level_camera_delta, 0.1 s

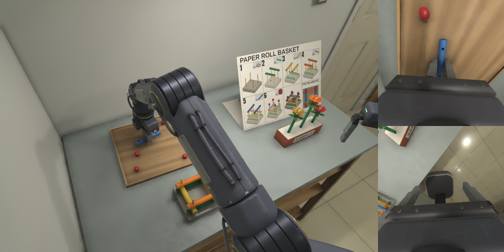R 523 508 439, 0 100 0, 96 0 -28, 110. L -136 715 619, -1 100 0, 60 0 -80, 17. Base. Camera 1557, 3 72 69, 100 -4 0

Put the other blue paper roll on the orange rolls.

R500500500500500500500 L500500500500500500496 B500500500
